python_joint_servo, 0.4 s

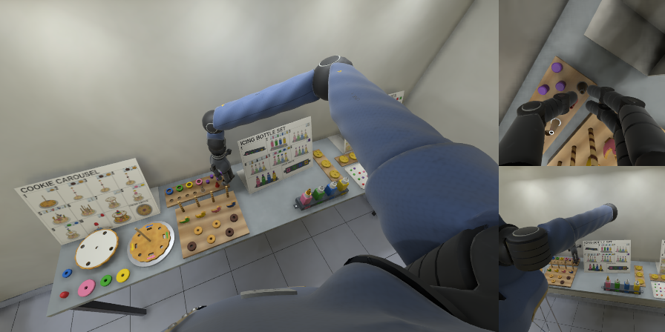R joints 84 21 -114 92 -63 -6 -58, 747 -37 64, 0 1 -100, -78 -63 0, 15, tips 0 -19 177, 15 18 178, -15 18 178. Torso joints 879. Base. Head -15 50. Camera 140 -17 890, 61 -17 -77, -26 -97 0
arm.servo_j([1.474, 0.362, -1.992, 1.603, -1.107, -0.109, -1.013])
arm.gripper.move(0.015)
arm.move_thumb(0.000, -0.019, 0.177)
arm.move_index(0.015, 0.018, 0.178)
arm.move_middle(-0.015, 0.018, 0.178)
torso.move(0.879)
base.move(0.000, 0.000, 0.000)
head.move(-0.260, 0.874)

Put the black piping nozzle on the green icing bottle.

arm.servo_j([1.449, 0.355, -2.001, 1.578, -1.086, -0.123, -1.030])
arm.gripper.move(0.006)
arm.move_thumb(0.000, -0.014, 0.177)
arm.move_index(0.015, 0.013, 0.178)
arm.move_middle(-0.015, 0.013, 0.178)
head.move(-0.257, 0.874)
